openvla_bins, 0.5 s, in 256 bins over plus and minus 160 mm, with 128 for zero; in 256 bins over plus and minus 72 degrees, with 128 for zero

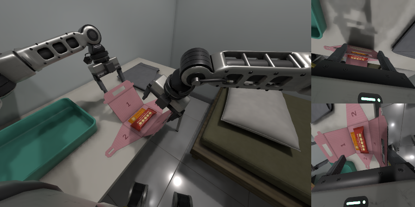R 5 16 394, -37 43 82, 72 69 -4, 110. L -188 -77 499, 22 78 58, 58 -59 56, 90. Base. Head 11 46. Camera 430, 0 -70 -72

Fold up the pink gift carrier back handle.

95 97 131 136 119 137 255 170 141 98 110 146 112 210 128 128 128 128 128
